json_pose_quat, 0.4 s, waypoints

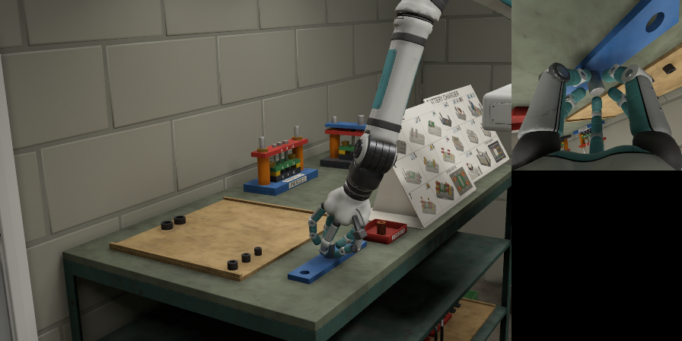R 429 402 43, 48 -8 -88, 86 -15 48, 38, tips 0 -27 146, 26 -8 146, 16 22 147, -16 22 146, -25 -8 146. Base. Camera -247 1588 544, 58 -78 -23, -81 -58 -4
{"arm": {"position": [0.429, 0.402, 0.043], "rotation": [0.191, 0.742, 0.623, 0.160], "gripper": 0.038, "thumb": [0.000, -0.027, 0.146], "index": [0.026, -0.008, 0.146], "middle": [0.016, 0.022, 0.147], "ring": [-0.016, 0.022, 0.146], "little": [-0.025, -0.008, 0.146]}, "base": [0.000, 0.000, 0.000]}

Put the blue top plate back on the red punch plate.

{"arm": {"position": [0.429, 0.403, 0.039], "rotation": [0.190, 0.742, 0.623, 0.161], "gripper": 0.030, "thumb": [0.000, -0.022, 0.146], "index": [0.022, -0.007, 0.146], "middle": [0.013, 0.017, 0.147], "ring": [-0.013, 0.018, 0.146], "little": [-0.020, -0.007, 0.146]}, "base": [0.001, 0.000, 0.000]}
